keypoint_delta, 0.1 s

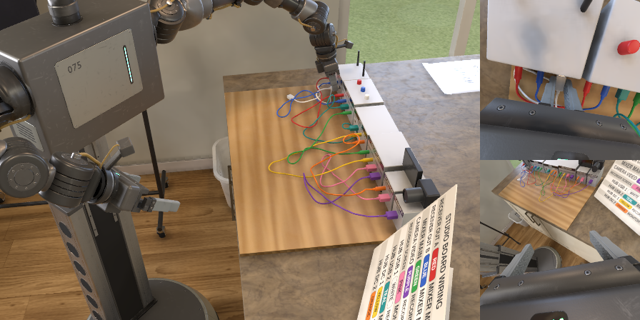R -210 670 764, 51 66 55, 74 0 -68, 110. L 287 962 1640, 25 97 2, 7 0 -100, 17. Base. Camera 1028, -4 62 79, 100 6 0

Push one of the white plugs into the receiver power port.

R501500500 L507500501503499510504499490 B500500500
